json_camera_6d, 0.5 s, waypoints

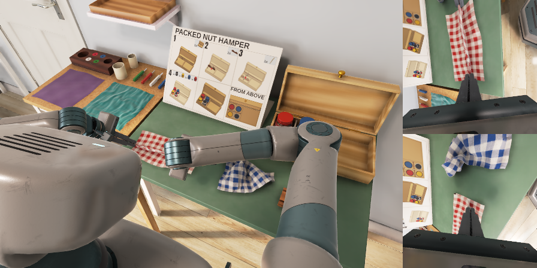R -46 92 916, 4 16 99, -30 94 -14, 2. L -261 33 979, 42 27 86, -30 94 -15, 2. Base. Camera 1569, -5 -66 -75
{"right": {"position": [-0.046, 0.092, 0.916], "rotation": [0.953, 0.289, -0.087, -0.299, 0.943, -0.145], "gripper": 0.002}, "left": {"position": [-0.261, 0.033, 0.979], "rotation": [0.856, 0.194, -0.480, -0.297, 0.943, -0.149], "gripper": 0.002}, "base": [0.000, 0.000, 0.000]}

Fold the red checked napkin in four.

{"right": {"position": [-0.052, 0.117, 0.919], "rotation": [0.956, 0.281, -0.083, -0.288, 0.953, -0.096], "gripper": 0.000}, "left": {"position": [-0.267, 0.059, 0.983], "rotation": [0.853, 0.206, -0.479, -0.286, 0.953, -0.100], "gripper": 0.000}, "base": [0.001, 0.000, 0.000]}
